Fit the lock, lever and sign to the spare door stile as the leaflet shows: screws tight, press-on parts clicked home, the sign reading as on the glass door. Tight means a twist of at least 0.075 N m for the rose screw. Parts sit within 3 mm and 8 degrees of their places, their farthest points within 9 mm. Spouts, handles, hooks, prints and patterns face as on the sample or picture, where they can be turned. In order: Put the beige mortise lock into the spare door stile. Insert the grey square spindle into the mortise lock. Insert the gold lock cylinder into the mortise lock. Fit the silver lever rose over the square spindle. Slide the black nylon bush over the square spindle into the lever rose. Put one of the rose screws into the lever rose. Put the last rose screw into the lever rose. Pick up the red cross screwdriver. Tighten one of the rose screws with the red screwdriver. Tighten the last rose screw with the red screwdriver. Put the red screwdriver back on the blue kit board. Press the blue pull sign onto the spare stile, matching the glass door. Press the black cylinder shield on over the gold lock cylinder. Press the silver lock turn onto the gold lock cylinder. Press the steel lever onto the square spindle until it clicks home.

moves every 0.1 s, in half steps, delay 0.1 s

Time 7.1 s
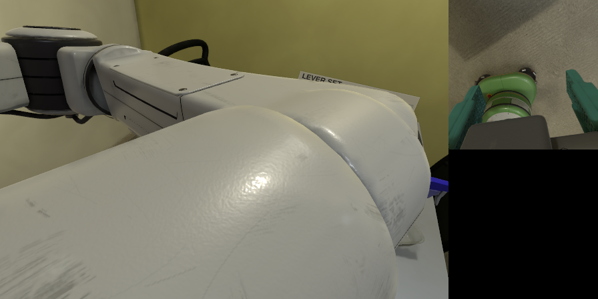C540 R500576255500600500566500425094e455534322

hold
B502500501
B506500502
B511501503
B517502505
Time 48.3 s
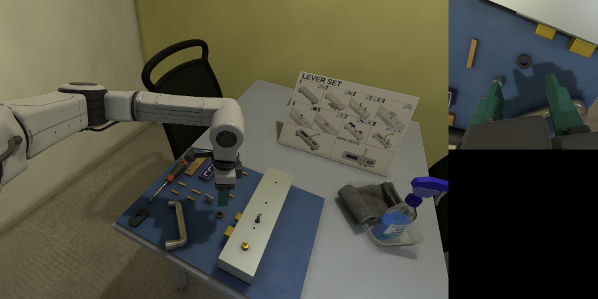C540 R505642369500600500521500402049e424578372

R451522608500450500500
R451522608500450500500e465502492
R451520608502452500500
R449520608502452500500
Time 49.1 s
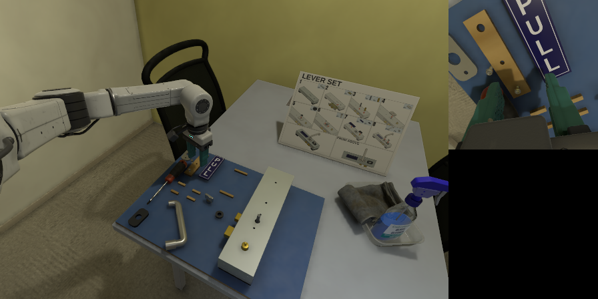C540 R486651413500600499579499439049e416580370

R458518593502458500500e529496508
R469514572502468500500
R479508548502478502500
R492504523502488502500
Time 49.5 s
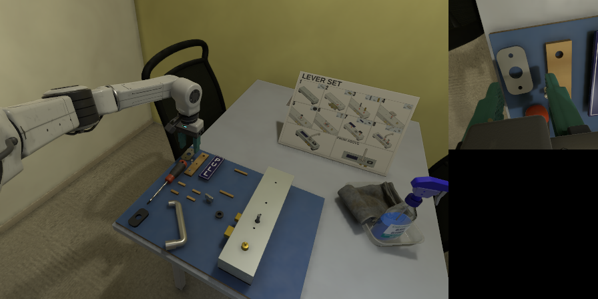C540 R478654429500600500592500461049e422579371

hold
hold
R500500500
hold
hold
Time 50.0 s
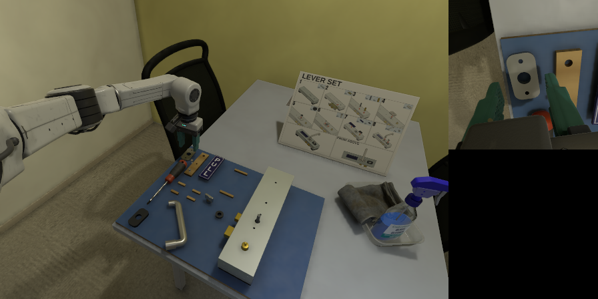C540 R478655430500600500593500462049e422579371

R500512496
R500524494
R500530494
R500526496
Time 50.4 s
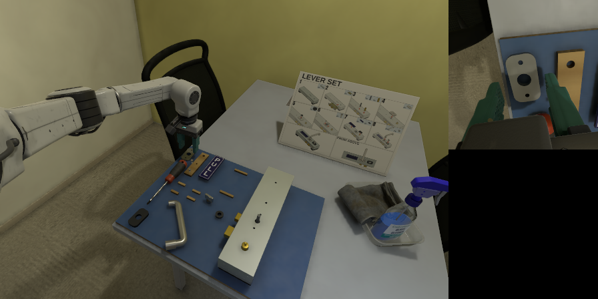C540 R478659429500600500593500462049e423581371

R500524498
R500522500500502500460
R500514500500502500460
R500502500500500500460
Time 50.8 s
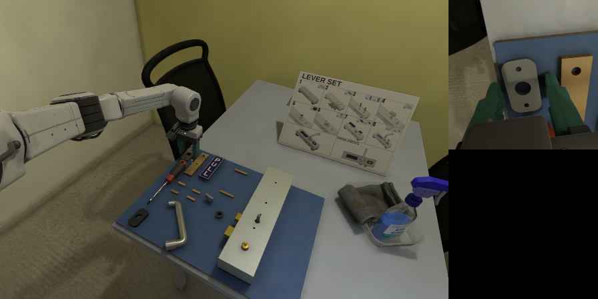C540 R478663429500600500592500461049e424583370

R500498500
R500498500500500500460
R500500500500500498463
R500496498
